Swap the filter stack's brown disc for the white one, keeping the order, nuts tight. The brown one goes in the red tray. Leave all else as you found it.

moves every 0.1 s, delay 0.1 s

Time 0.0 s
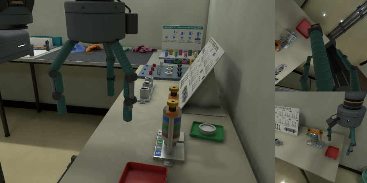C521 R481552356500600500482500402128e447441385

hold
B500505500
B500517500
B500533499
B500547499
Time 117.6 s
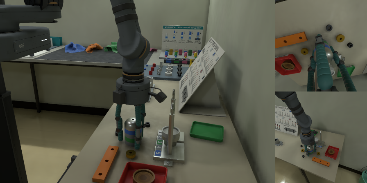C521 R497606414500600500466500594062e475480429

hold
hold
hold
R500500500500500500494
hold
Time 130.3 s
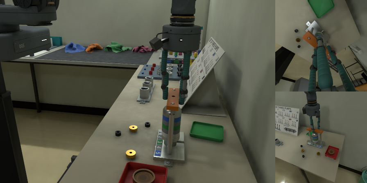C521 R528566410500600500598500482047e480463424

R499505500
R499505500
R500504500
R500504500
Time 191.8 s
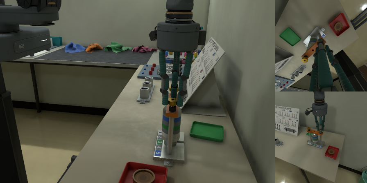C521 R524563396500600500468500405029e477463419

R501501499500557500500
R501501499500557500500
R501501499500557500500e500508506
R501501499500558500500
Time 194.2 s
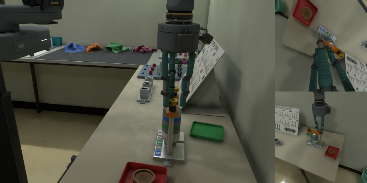C521 R524564396500600500409500541036e477468423

R500500499501439500500
R500500500500440500500
R500500501500440500500
R500500501501440500500
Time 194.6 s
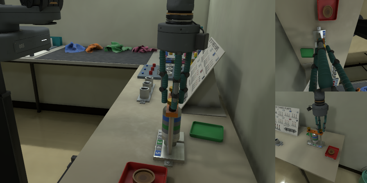C521 R524564396500600499417500444036e478465421

R500500500501440500500
R500500499501440500500
R500500500500440500500
R500500500500440500500
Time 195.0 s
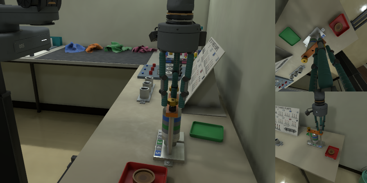C521 R524564396500600500491500400036e478463419

R500500500500439500500
R500500499501439500500
R500500500501440500500
R500500500501440500500
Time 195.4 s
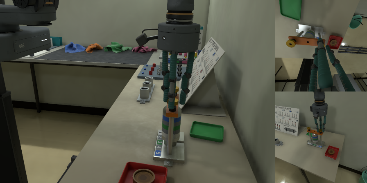C521 R524564396500600500573500431036e477462417

R500500501500440500500
R500500500500440500500
R500500500500444500484
R500500500500465500500
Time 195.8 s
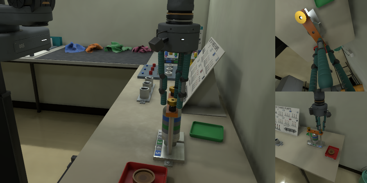C521 R524564396500600500599500512036e477461415

R500500500500493500500
R500500500500524500500
R501500499500548500500
R501500499500559500500e502502507
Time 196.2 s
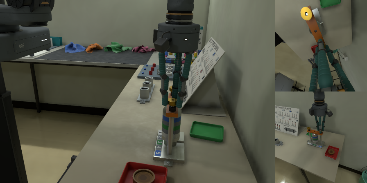C521 R524564396500600500600500508028e477461414

R501500499500561500500
R501500500499561500500
R501500499499561500500
R501500499500561500500
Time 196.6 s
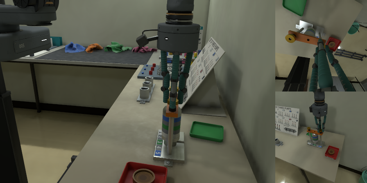C521 R524564396500600500569500427028e477462417

R501500499499560500500
R501500499499560500500
R501500499500560500500
R501500499500561500500
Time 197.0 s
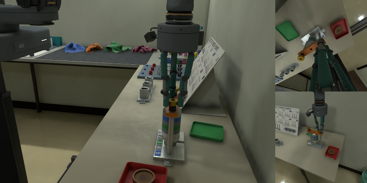C521 R524564396500600500486500401028e478463419

R501500499499561500490
R501500499499560500500
R501500499500560500500
R501500499500560500500
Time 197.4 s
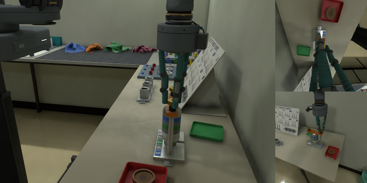C521 R524564396500600500414500449028e478465420

R501500499499561501500e500508507
R501500499499561501500
R501500499500560500500
R501500499499560500500
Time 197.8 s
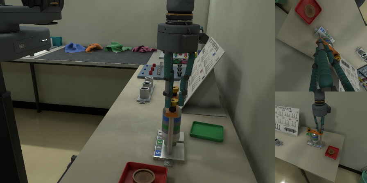C521 R524564396500600500406500535028e477467422

R501500499499560500500
R501500499499561500500
R500500499499561500500
R500500499499560500500
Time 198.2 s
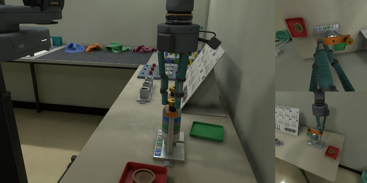C521 R524564396500600500469500595028e477470424

R500500500500556501510
R500500500500535501508
hold
hold
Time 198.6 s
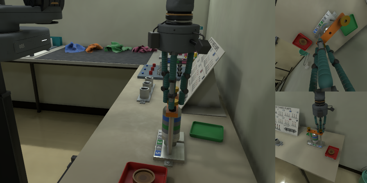C521 R524564396500600500532500595036e477472425

hold
R500500500
hold
hold
hold
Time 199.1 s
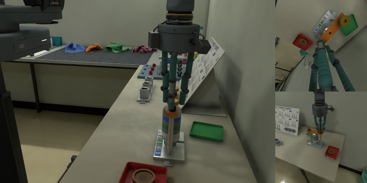C521 R524564396500600500532500595036e477472425

R500500500500475500500
R500500500500450499500e500497499
R500500500500440499500
R500500500500440500500
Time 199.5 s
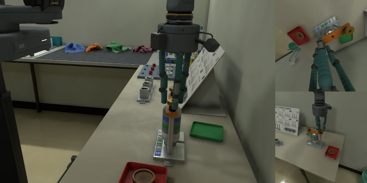C521 R524564396500600500486500599036e477471425

R500500500500440500500
R501500499500439500500
R500500500501439500500
R500500500501440500500
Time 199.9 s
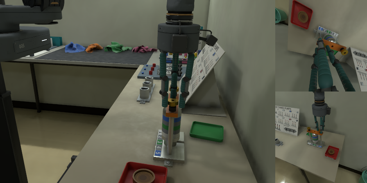C521 R524564396500600500413500550036e477468424

R500500500500440500500
R500500500500440500500
R500500500501440500500
R500500500501440500500
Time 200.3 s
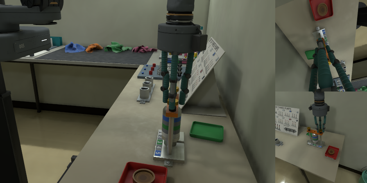C521 R524564396500600499407499464036e478466422

R500500500501440500500
R499500500501440500500
R500499500500439499500
R500500500500439499500
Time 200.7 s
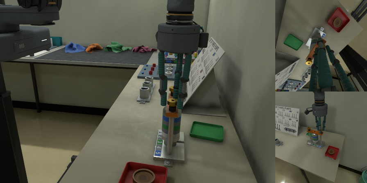C521 R524564396500600500469500405036e478464419

R500500500500440500500
R500500500501440501500
R500500500501440501500
R500500500500440500500
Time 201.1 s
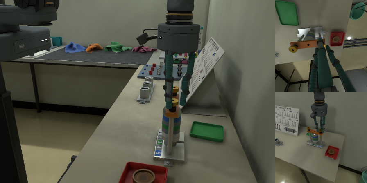C521 R524564396500600500555500417036e477462417

R500500500500440499500
R500500500501440500500
R500500500501440500500
R500500500500444500484
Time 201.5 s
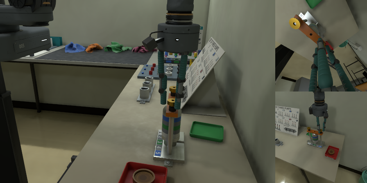C521 R524564396500600500600500491036e477462415

R500500500500465500500
R500500500500492500500
R500500500500524500500e501501505
R501500499500548500500
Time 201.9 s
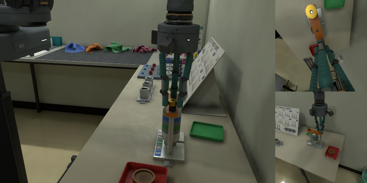C521 R524564396500600500595500530029e477462414

R501500500500559500500
R501500499499561500500
R501500499499561500500
R501500499500560500490
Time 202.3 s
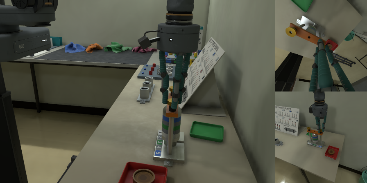C521 R524564396500600500583500444028e477462416

R501500499500560500500
R501500499499560500500
R501500499499561500500
R501500499499561501500
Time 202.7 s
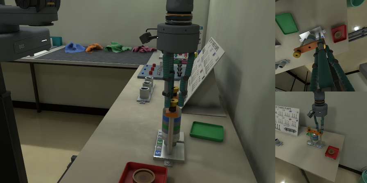C521 R524564396500600500509500400027e477463418

R501500499500560501500
R501500499500560500500
R501500499499560500500
R501500499499560500500
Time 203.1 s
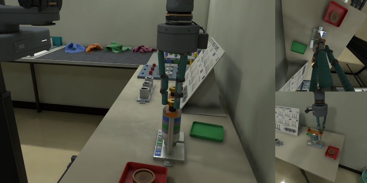C521 R524564396500600500436500423027e477464420

R501500499499561500500e500507508
R501500499500561500500
R501500499500560501500
R501500499500560501500
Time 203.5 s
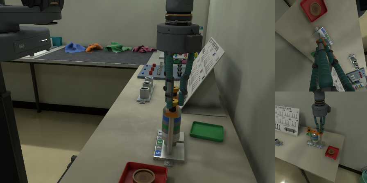C521 R524564396500600500401500514027e477467422

R501500500499560500500
R501500500499560500500
R501500500499561501500
R501500499499561501500
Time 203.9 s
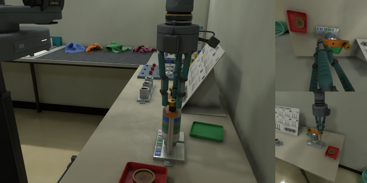C521 R524564396500600500448500586027e477469424

R501500499499560501500
R500500499499556500510
R500500500500534500508
R500500500500507501500
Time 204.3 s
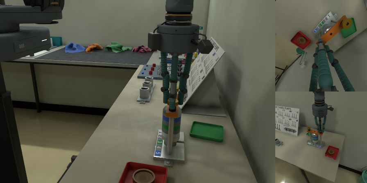C521 R524564396501600500528500596032e477472425

R500501500500476501500
R500501500500452500500
R500500501500441500500
R500499500500440500500
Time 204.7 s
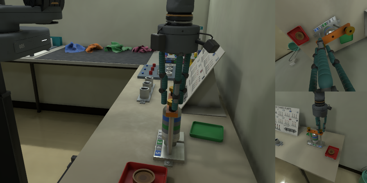C521 R524564396500600500485500599036e477471425

R500500500500440500500e501496498
R500500500501440500500
R500500500501439500500
R500500499500439499500
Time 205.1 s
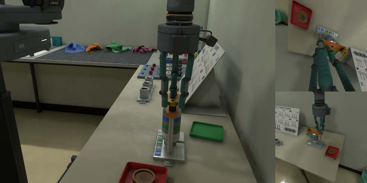C521 R524564396500600500414500551036e477469423

R500500500500440499500
R500499501500440500500
R500500500501440500500
R500500499501440500500
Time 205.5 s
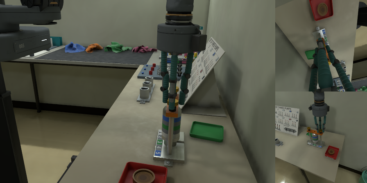C521 R524564396500600499407500464036e478466422

R500500499500440500500
R500500500500439500500
R500500501500439500500
R500500500501440500500
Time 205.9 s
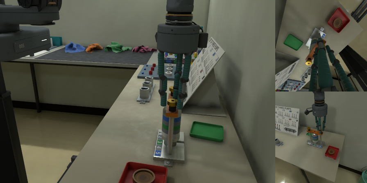C521 R524564396500600500470500405036e478464419

R500500500501440500500
R500500500500440500500
R500500500500440500500
R500500500500440500500
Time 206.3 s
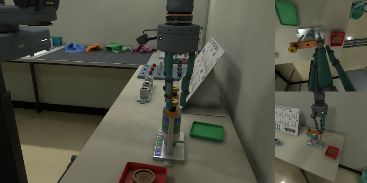C521 R524564396500600500555500417036e477462417

R500500500501440500500
R500500500501440500500
R500500500500439500500
R500500500500444500484
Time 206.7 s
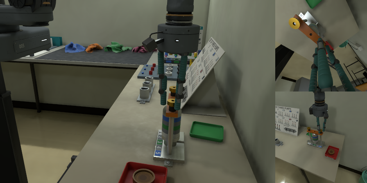C521 R524564396500600500600500491036e477462415

R500500500500466500500
R500500500
hold
hold
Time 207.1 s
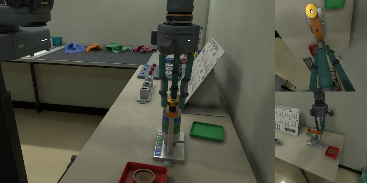C521 R524564396500600500595500532036e477462414

hold
hold
hold
hold
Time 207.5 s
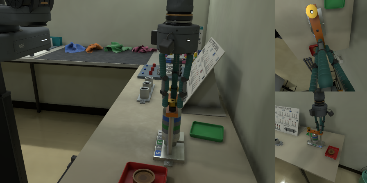C521 R524564396500600500595500531028e477462414

hold
R501500499500525500500e502501505
R501500499500549500500
R501500499500560500500
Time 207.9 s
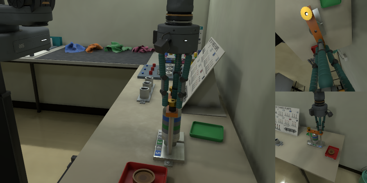C521 R524564396500600500600500508027e477462415

R501500499500561500500
R501500499500561500500
R501500499500561500500
R501500499500561500500
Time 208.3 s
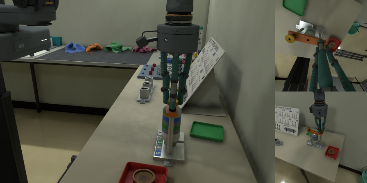C521 R524564396500600500569500427027e477462417

R501500499500561501500
R501500499500561501500
R501500499499561500500
R501500499499561500500
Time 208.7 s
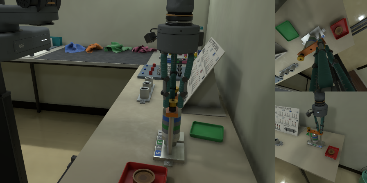C521 R524564396500600500486500401027e478463418

R501500499499561500500
R501500499499560500500
R501500499500560500500
R501500499500560500500e500509506
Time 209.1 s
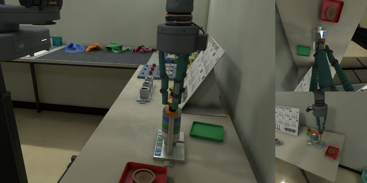C521 R524564396500600500414500449027e478465420

R501500499500560501500
R501500500499561501500
R501500500499561500500
R501500499499560500500
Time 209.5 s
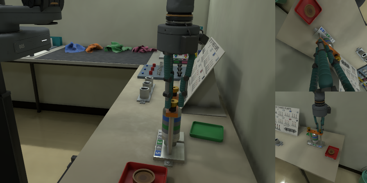C521 R524564396500600500406500535027e477468422

R501500499499560500500
R501500499499560500500
R501500500499560501500
R501500500499560501500
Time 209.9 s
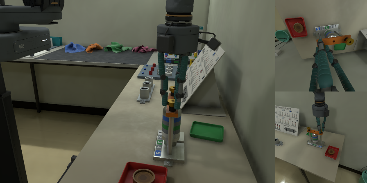C521 R524564396500600500469500595027e477470424

R500500500499556500510
R500500500500535500508
R500500500500508500500
R500500499500476500500
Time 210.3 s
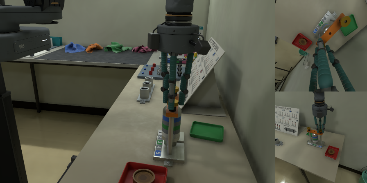C521 R524564396500600500531500595036e477472425

R500500500500452500500
R500500500500441500500
R500500500500440500500
R500500500500440500500
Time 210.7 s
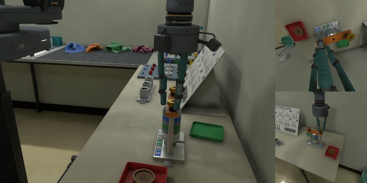C521 R524564396500600500474500597036e477470424

R500500500500440500500
R500500500500439500500
R500500500500439500500
R500500500501440500500e500497497
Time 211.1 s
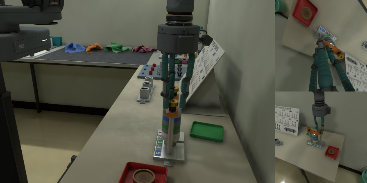C521 R524564396500600499405500530036e478467423

R500500500501440500500
R500500500501440500500
R500500500500440500500
R500500500500440500500
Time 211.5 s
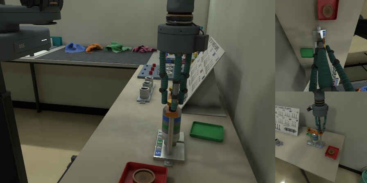C521 R524565396500600500417500444036e478466421

R500500500501440500500
R500500500501440500500
R500500499501439500500
R500500500500439500500
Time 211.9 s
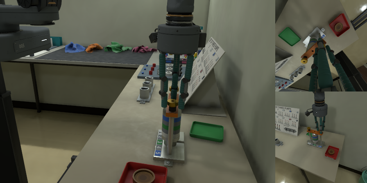C521 R524565396500600500491500400036e478464419

R500500500500440500500
R500500501501440500500
R500500500501440500500
R500500500500440500500
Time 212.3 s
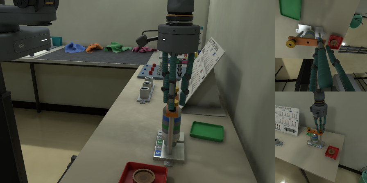C521 R524565396500600500572500431036e478463417

R500500500500440500500
R500500500501440500500
R500500499501444500484
R500500499500465500500
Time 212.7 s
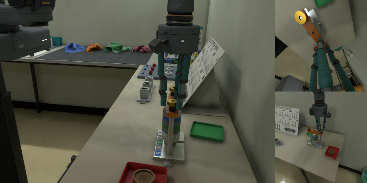C521 R524565396500600500599500512036e477462415

hold
hold
hold
hold
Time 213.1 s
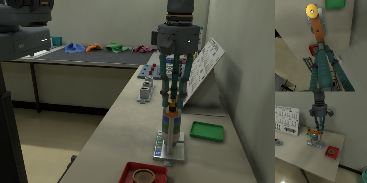C521 R524565396499600500595501532028e477462414

R501499499500526499500
R501499499500551499500
R501499499500560500500e501501507
R501499499500561500500
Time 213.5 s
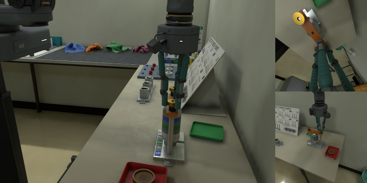C521 R524565396500600500600500497028e477462414

R501499500499561500500
R501499499499561500500
R501499499500561500500
R501499499500561500500
